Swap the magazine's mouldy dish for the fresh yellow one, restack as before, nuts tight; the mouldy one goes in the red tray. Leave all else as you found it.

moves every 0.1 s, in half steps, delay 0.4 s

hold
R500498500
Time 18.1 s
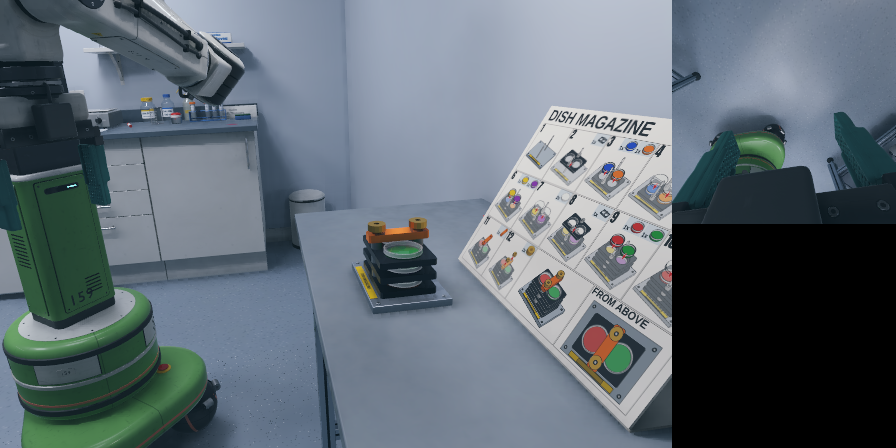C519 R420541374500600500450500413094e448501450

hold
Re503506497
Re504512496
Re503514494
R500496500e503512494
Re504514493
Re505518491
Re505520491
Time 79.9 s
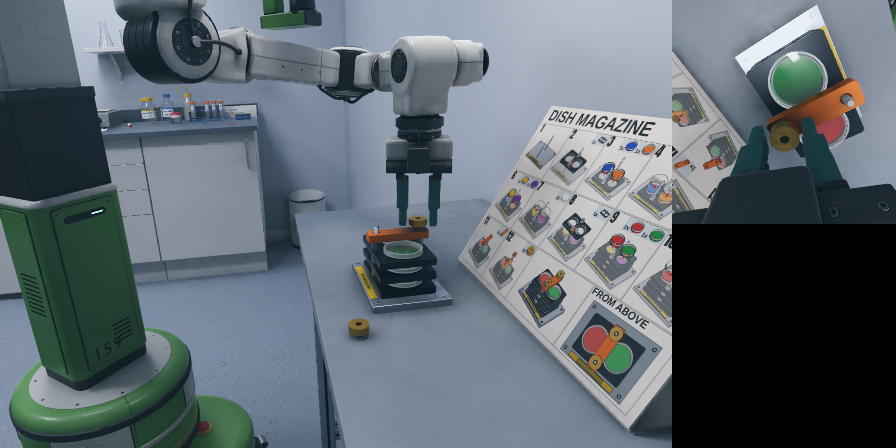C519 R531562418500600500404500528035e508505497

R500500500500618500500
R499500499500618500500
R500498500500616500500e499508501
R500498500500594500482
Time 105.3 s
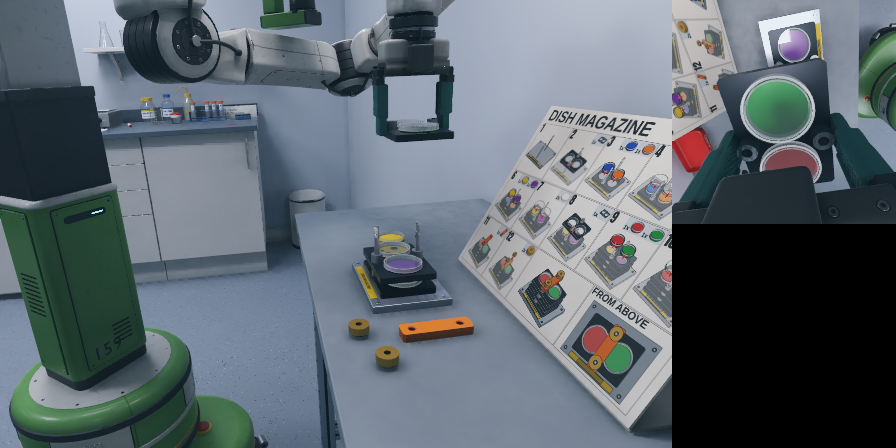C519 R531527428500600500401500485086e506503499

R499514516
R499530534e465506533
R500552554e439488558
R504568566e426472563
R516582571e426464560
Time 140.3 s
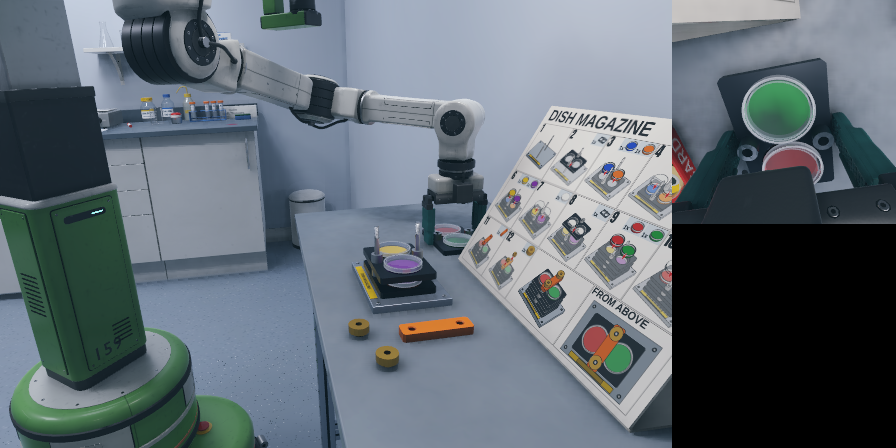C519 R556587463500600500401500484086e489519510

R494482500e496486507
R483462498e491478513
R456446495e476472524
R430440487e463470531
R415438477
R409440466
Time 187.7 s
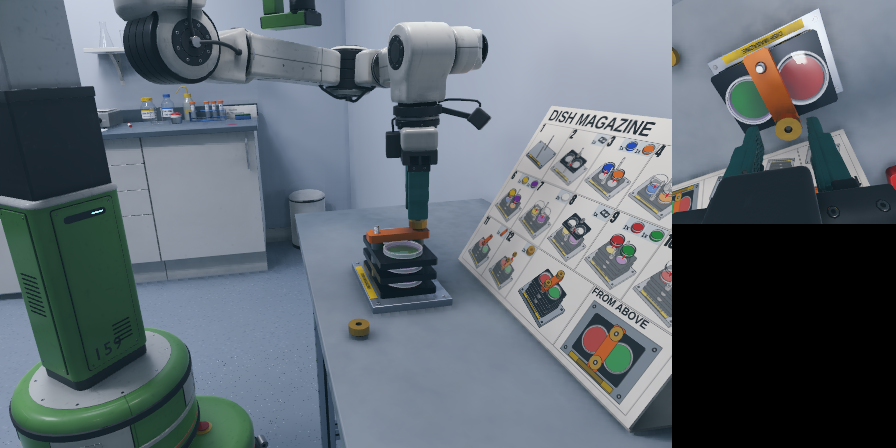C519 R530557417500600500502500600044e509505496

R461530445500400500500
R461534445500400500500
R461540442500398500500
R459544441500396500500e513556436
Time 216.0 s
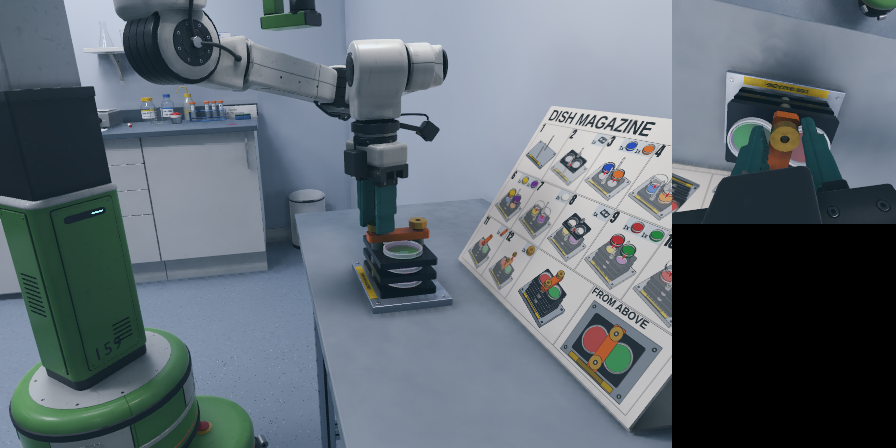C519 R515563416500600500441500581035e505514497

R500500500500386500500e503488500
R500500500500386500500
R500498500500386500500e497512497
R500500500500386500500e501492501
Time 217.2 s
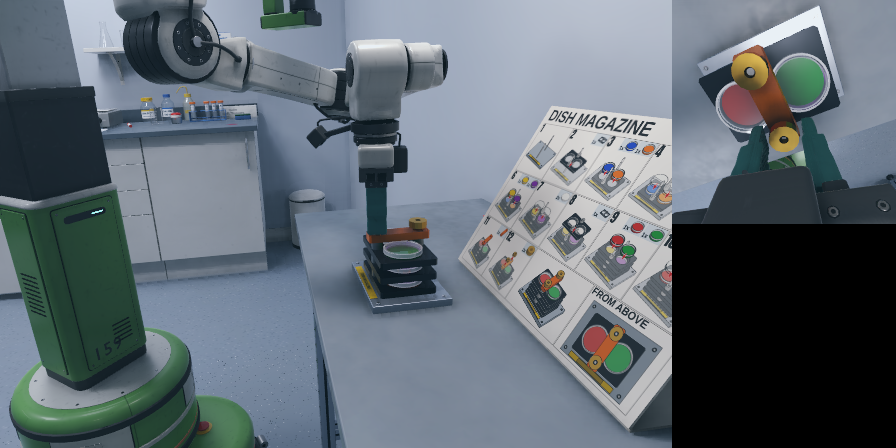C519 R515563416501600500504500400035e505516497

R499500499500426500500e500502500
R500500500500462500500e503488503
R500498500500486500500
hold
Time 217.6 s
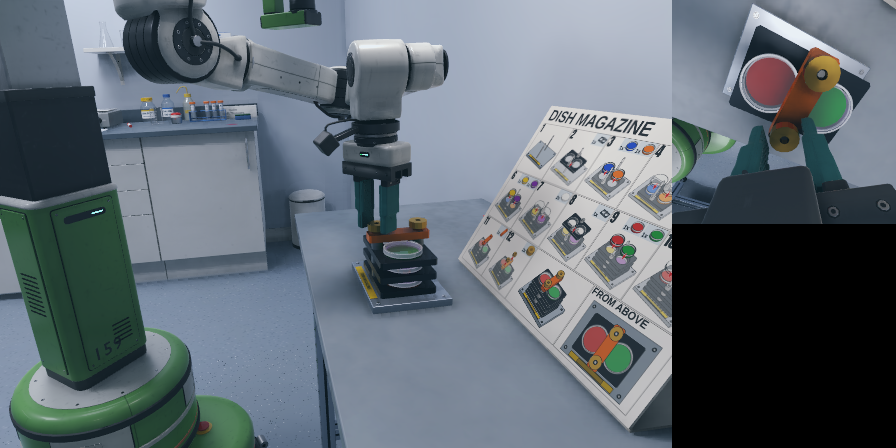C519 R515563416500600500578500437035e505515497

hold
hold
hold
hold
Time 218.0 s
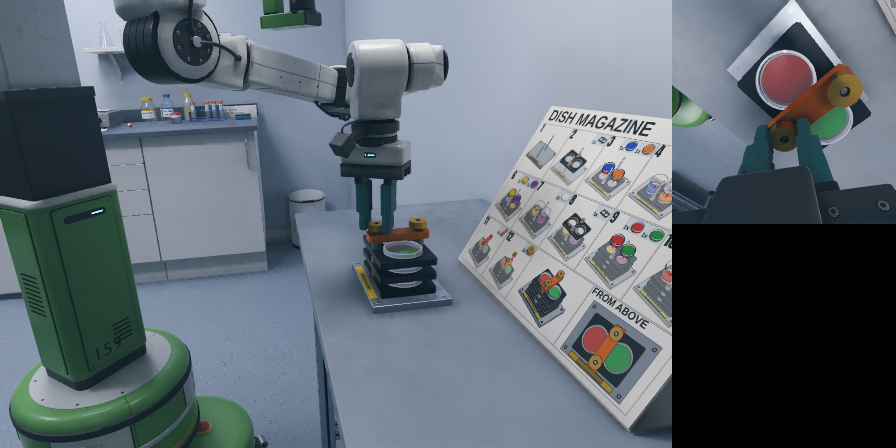C519 R515563416500600500592500460026e506514497

R500498500500544500500
R500500500500588500500e504476504
R500500500500606500500
R500500500500606500500
R500500500500606500500e504472504
R500500500500608500500
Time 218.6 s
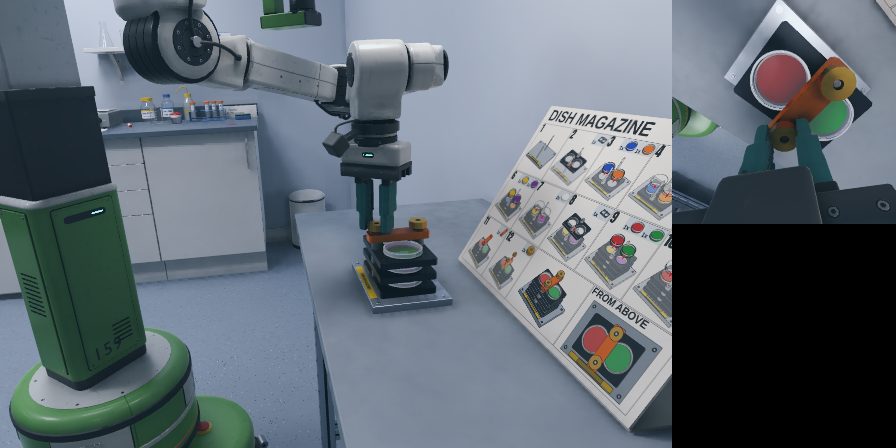C519 R515563416500600500581500441025e506514497

R500500500500608500500
R500500500500606500500e500498500
R500500500500606500500
R500500500500608500500e500504497
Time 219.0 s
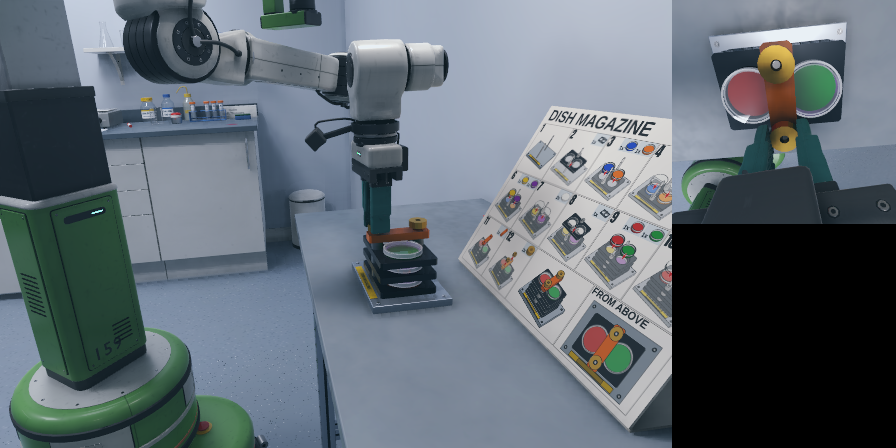C519 R515563416500600500514500401025e507508498

R500500500500608500500
R500500500500606500500e499504501
R500500500500606500500
R500500500500608500500e499504501
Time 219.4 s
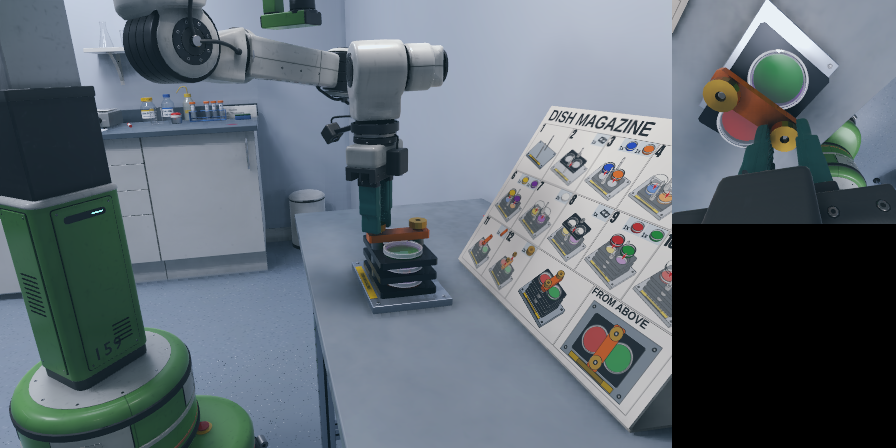C519 R515563416500600500439500421025e507506498

R500500500500608500500
R500500500500606500500e501498496
R500500500500606500500e500498500
R500500500500608500500e500504497
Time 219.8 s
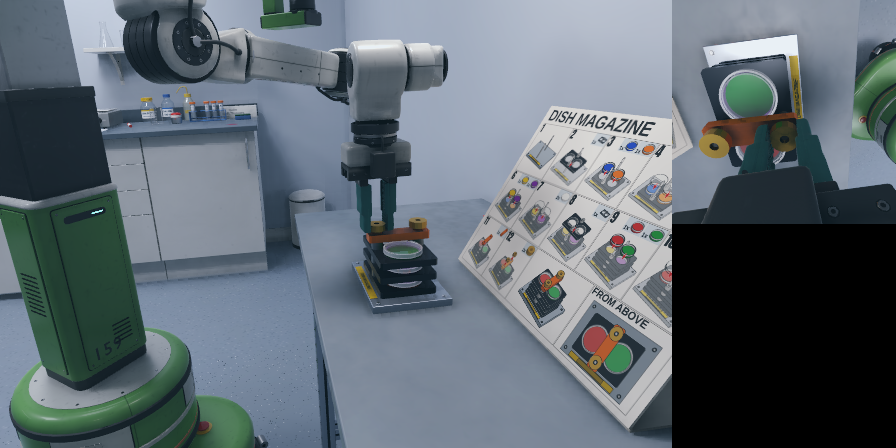C519 R515563416500600500401500488025e507506498

R500500500500608500500
R500500500500604500500
R500500500500596500500e500504497
R500500500500586500500
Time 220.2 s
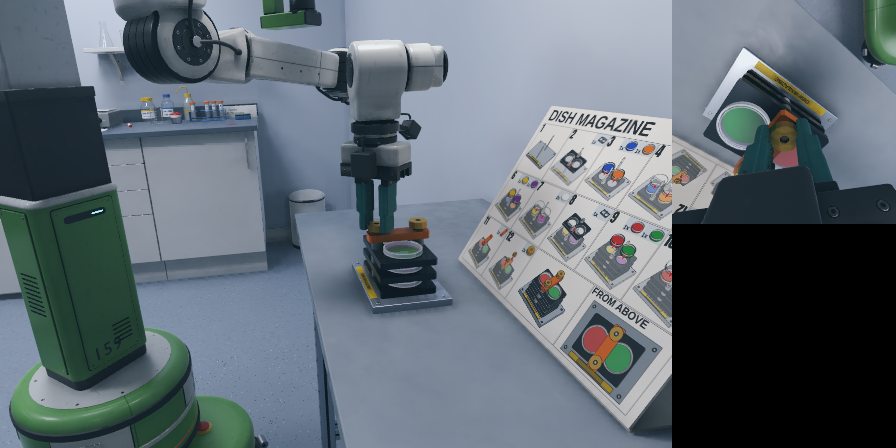C519 R515563416500600500422500563025e507506498

R500500500500570500500
R500500500500558500500
R500498500500546500500e499512499
R500498500500534500500
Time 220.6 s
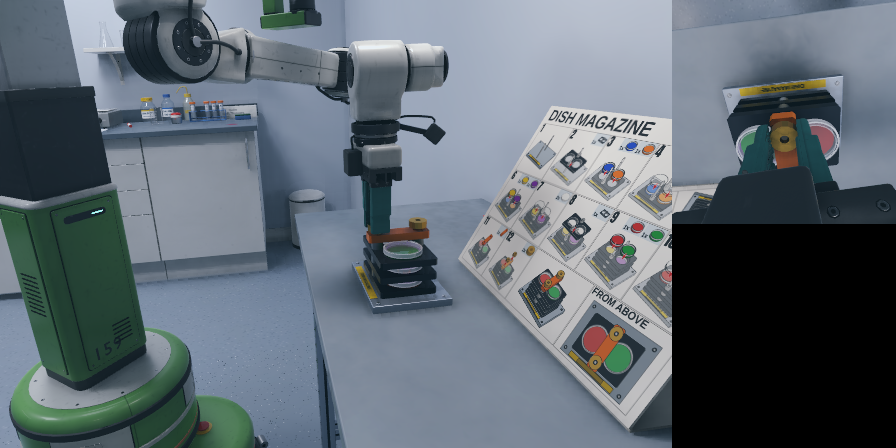C519 R515563416500600500485500599025e507506498

R500498500500520500500
hold
hold
R500498500500504500519
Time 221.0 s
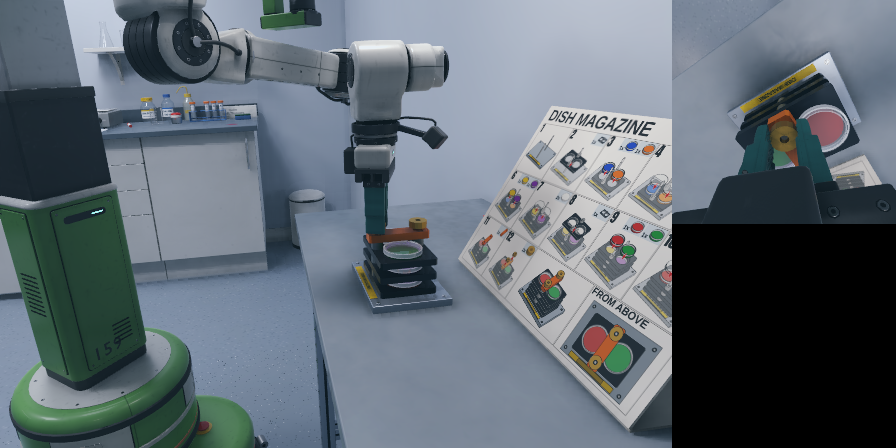C519 R515563416500600500523500597025e507506498

hold
hold
hold
hold
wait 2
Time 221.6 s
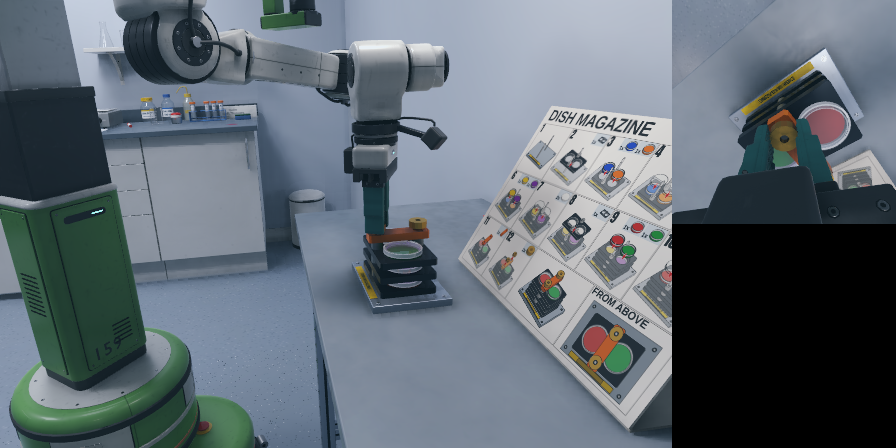C519 R515563416500600500528500596025e507507498

hold
hold
hold
R497484500
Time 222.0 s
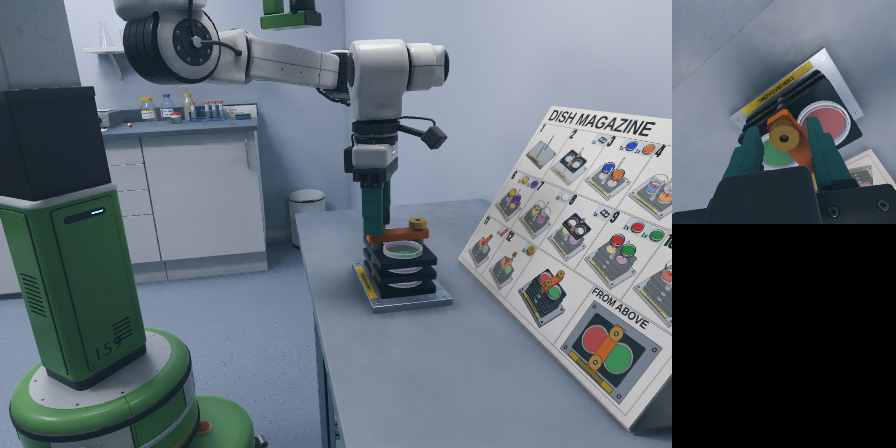C519 R515563416500600500529500596044e507507498

R497462500500500500536e501498499
R500438500e504500496
R501424499e510490493
R500422500e512494487
R500430500e514498485
R500446500e512502484
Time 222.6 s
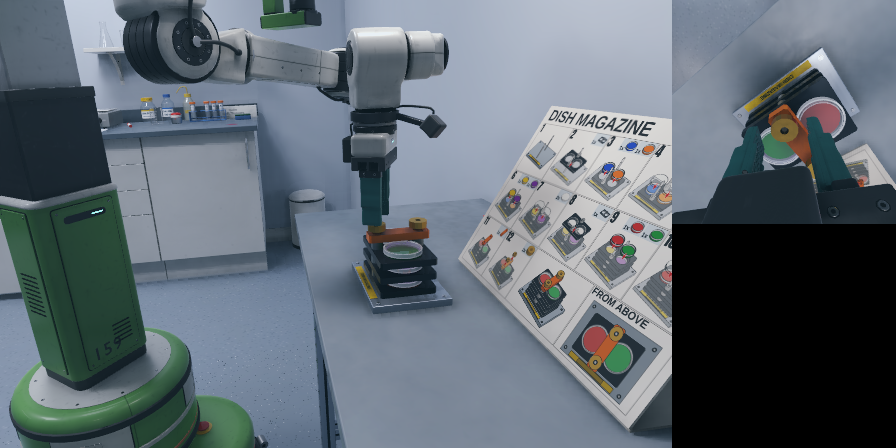C519 R515557416500600500529500596044e507506498

R500462500e509498490
R499480499
hold
hold
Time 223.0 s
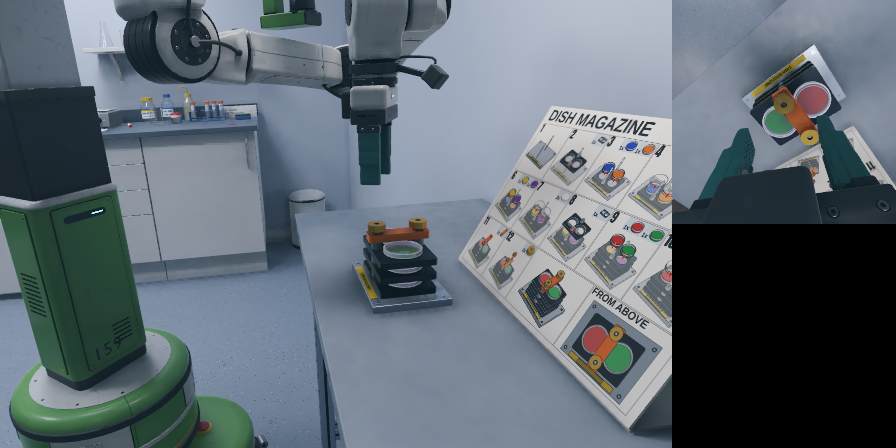C519 R515542416500600500529500596068e509505496

hold
hold
hold
hold
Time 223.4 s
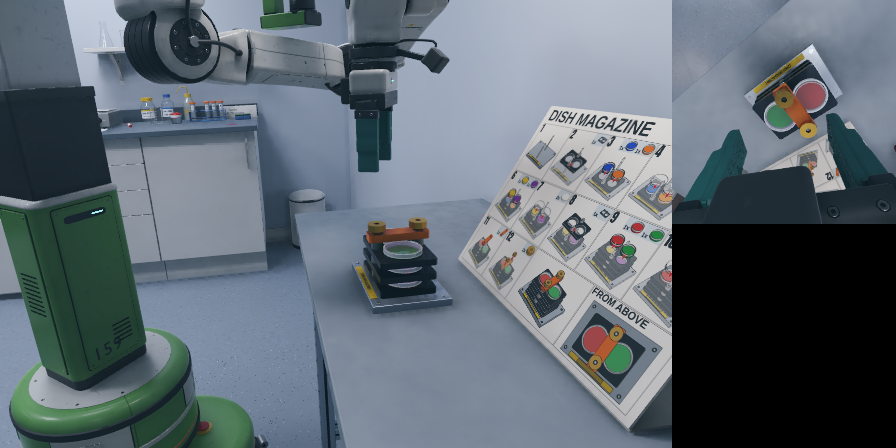C519 R515538416500600500529500596080e510504494

hold
hold
hold
hold
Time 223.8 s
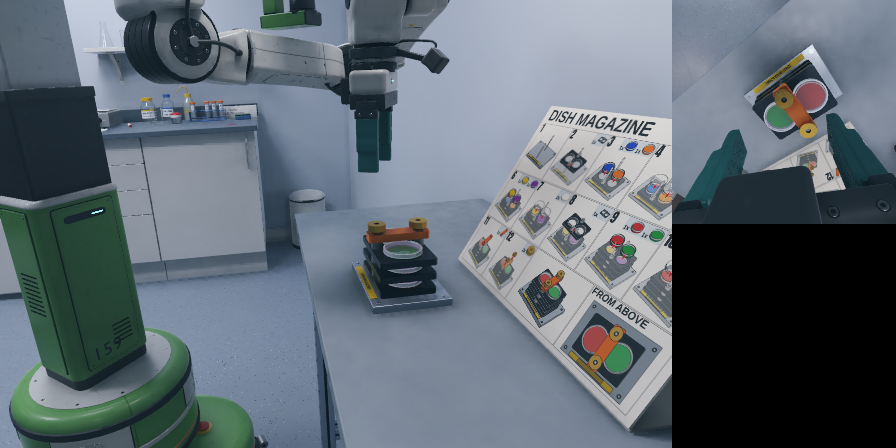C519 R515538416500600500529500596080e511504494

hold
hold
hold
hold
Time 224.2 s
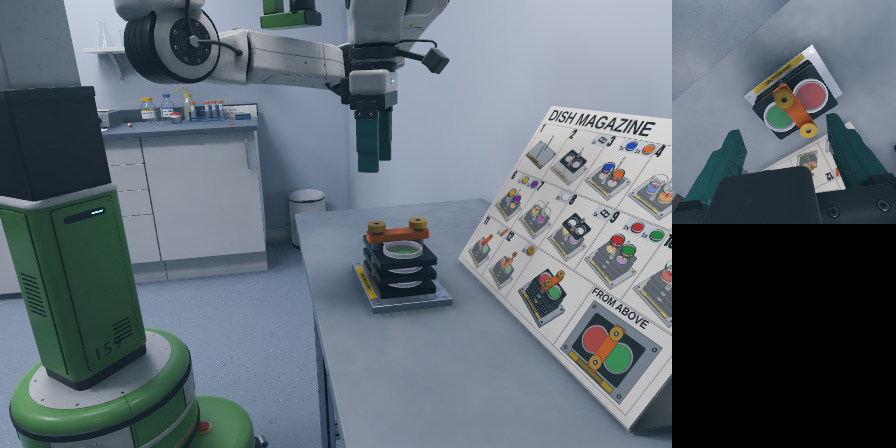C519 R515538416500600500529500596080e511504494

done
